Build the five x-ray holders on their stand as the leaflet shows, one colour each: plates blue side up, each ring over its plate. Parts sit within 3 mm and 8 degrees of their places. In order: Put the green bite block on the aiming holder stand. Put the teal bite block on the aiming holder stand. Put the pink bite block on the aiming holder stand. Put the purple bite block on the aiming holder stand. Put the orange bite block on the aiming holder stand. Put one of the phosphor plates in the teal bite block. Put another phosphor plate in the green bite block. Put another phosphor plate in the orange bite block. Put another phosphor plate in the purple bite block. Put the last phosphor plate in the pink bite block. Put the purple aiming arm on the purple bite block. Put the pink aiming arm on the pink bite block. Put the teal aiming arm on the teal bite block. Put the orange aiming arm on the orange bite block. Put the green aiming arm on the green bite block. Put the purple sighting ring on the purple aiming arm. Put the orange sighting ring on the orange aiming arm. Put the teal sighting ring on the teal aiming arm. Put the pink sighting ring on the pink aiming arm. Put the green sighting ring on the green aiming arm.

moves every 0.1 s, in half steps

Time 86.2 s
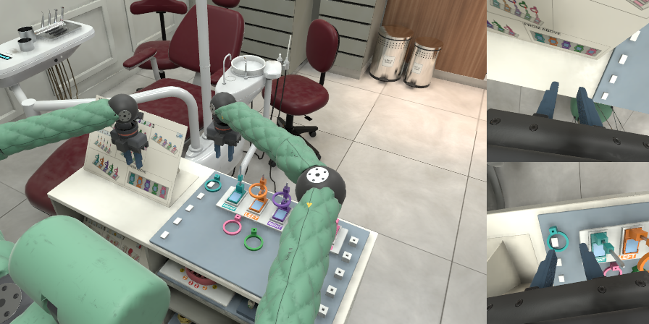C539 R483727534500600499593500462038e546659422 L412713508500600500589500453030e299669452

R450582535
R470582518
R489564506
R502534499
R501510496503498501500
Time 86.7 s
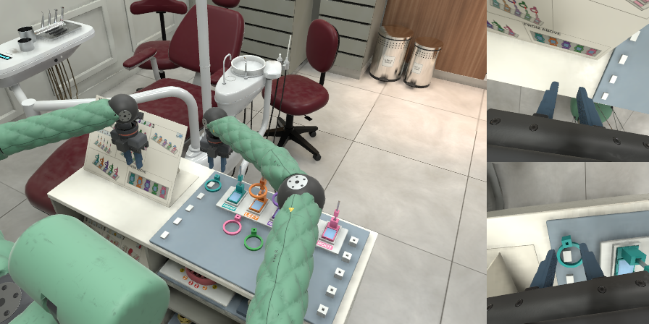C539 R477743539500600500593500463038e537669426 L412713508500600500589500453030e299669452

hold
hold
hold
hold
R503498497
R504498499
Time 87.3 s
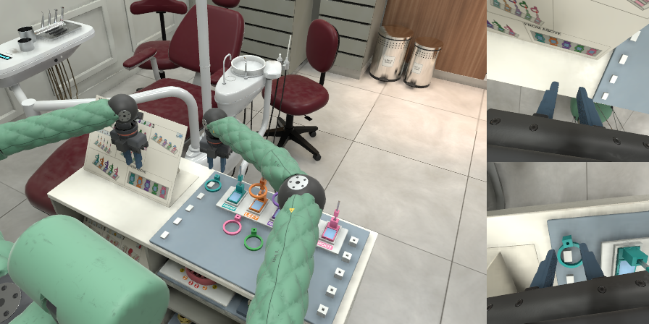C539 R477743539499600500593501464038e537670426 L412713508500600500589500454030e299669452

hold
hold
hold
R499520496
R499544496499500498500
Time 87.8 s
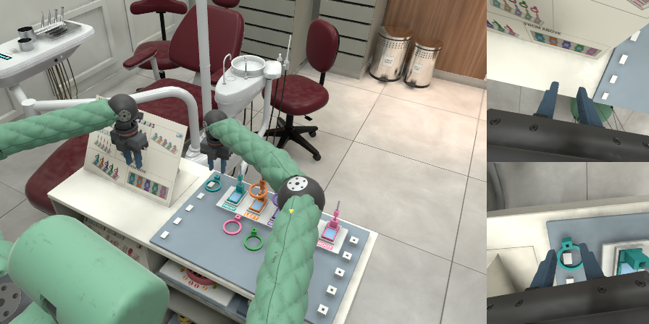C539 R477747539500600500593500464038e537671427 L412713508500600500589500453030e299669452

R499548496
R499536496
R501522496
R501510496502500499474
R501500497
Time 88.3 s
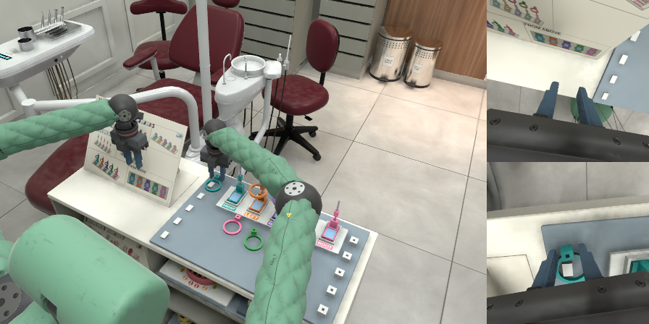C539 R477755539501600500593500464023e536676427 L412713508500600500589500453030e299669452

hold
hold
R501492497
R501464497501500502493
R503432495
R509410489500502500500
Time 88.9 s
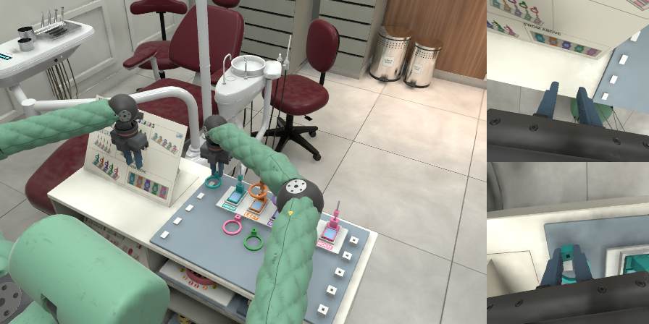C539 R477748539500600500593500464018e537672427 L412713508500600500589500453030e299669452

R515406481
R531404471500504500500e520456491
R542404461500506500500e536448482
R554406453498508501500
R559416448498508501500
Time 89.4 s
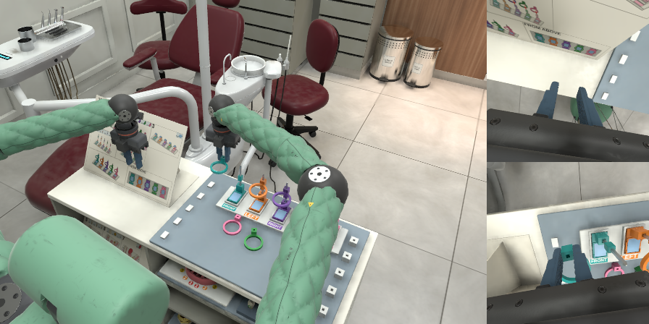C539 R486724531501600501592500460018e549656420 L412713508500600500589500453030e299669452

R562430445498510501500
R563446442500510500500
R550480453498508501500
R534510468
R516516484
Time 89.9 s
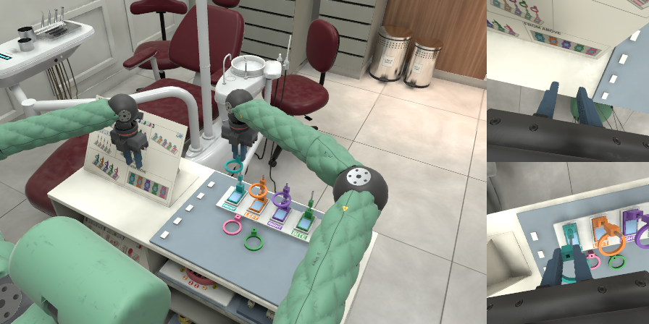C539 R499715519500600500589500454018e566650411 L412713508500600500589500454030e299669452

R506506494
hold
hold
hold
hold
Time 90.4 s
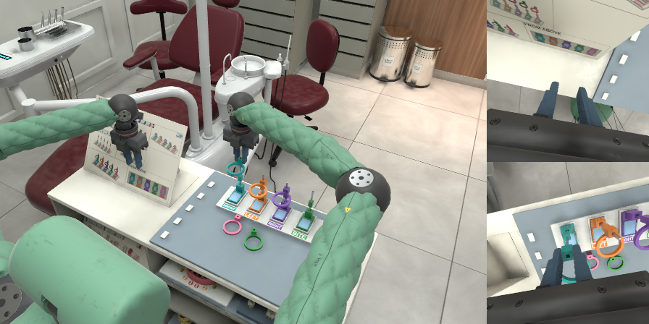C539 R499716518500600500589500454018e567650410 L412713508500600500589500453030e299669452

R501504497
R499512498503500501500
R499526498
R501538497
R501550496
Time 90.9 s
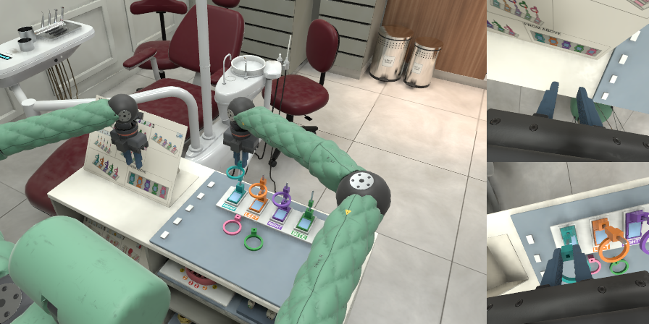C539 R499722518500600500589500454018e567653411 L412713508500600500589500453030e299669452

R501550496e485534518
R501534496
R501516497500500500513
hold
hold
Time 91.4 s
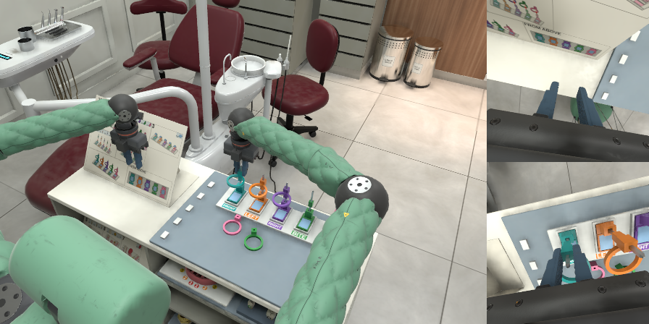C539 R500730518500600500589500454026e567657411 L412713508500600500589500453030e299669452

hold
R501494496
R501478496
R501460497
R501442497
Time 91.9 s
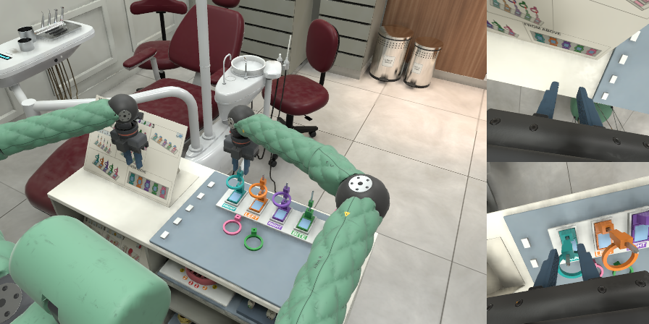C539 R500726518500600500589500454031e568655411 L412713508500600500589500453030e299669452

R499436490
R499456456500502500500
R497490417500504500507
R498530396e549502470
R497558392500502500500
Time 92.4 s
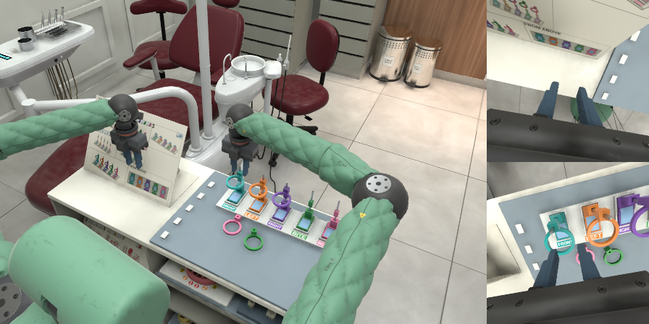C539 R499721504500600501588500452038e576649404 L412713508500600500589500453030e299669452

R498580402
R497586423498502501500
R498582448498502501500
R497566472e501538508
R500536487
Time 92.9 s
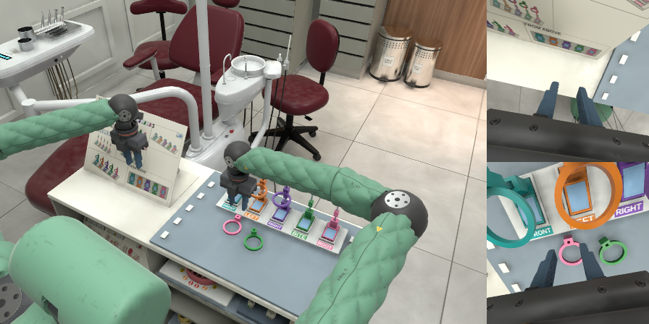C539 R498741488500600500587500451038e584656399 L412713508500600500589500454030e299669452

R499512492
hold
hold
R501498497500520500500
R501498497500542500500
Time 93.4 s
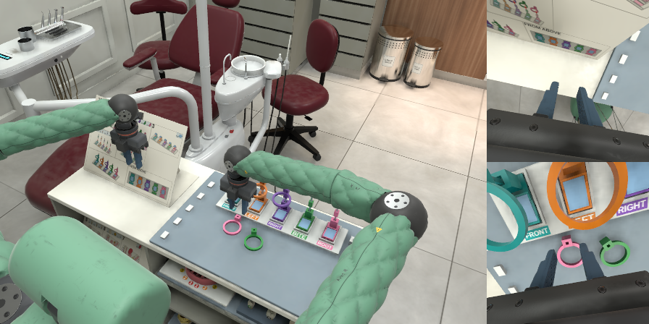C539 R498743487500600500584500446038e585657399 L412713508500600500589500453030e299669452

R499496498500564500500
R499496498500578500500e488494508
R501496497500588500500
R501496497502590499500
R501496497502594499500e486492509
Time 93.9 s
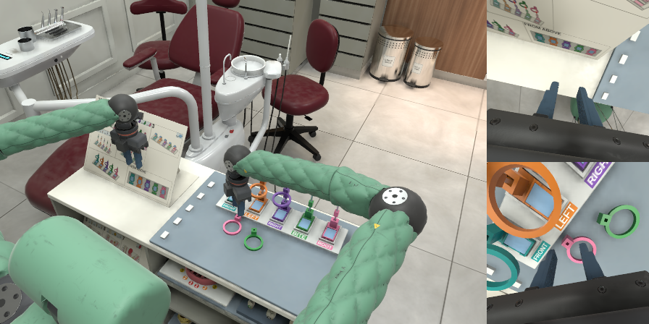C539 R498743487500600500530500405038e583654400 L412713508500600500589500453030e299669452

R501498497501596502500
R501496497501594502500
R501496497500594500500e484488509
R499496496500592500500
R499496496500594500500
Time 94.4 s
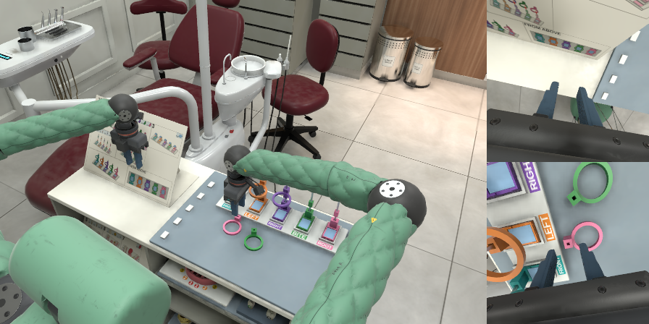C539 R498743487500600500446500416038e581648400 L412713508500600500589500453030e299669452

R501498497500594500500e480488510
R502496499500596500500
R501496497502594499500
R501498496502594499500
R501496496500594500500e478486511
